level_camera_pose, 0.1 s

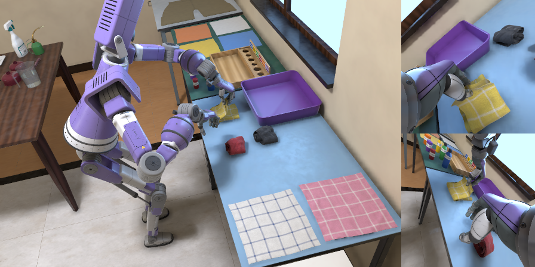R -102 1013 1180, 4 100 5, 59 -6 81, 46, tips 15 16 124, 21 77 125, 4 77 125, -13 78 122. L -7 1034 1392, -14 99 -2, -98 -15 -13, 0, tips 15 -42 123, 21 -55 125, 4 -56 124, -13 -51 122. Base. Camera 1876, -9 66 75, 99 13 0
R475753545504600505559494581046t500500500i500500500m500500500r500500500 L498758598486599498402485487000t500500500i500500500m500500500r500500500 B500500500

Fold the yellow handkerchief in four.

R475753545504600505559494581047 L502762599482598497402482487000t502489496i499508497m500501499
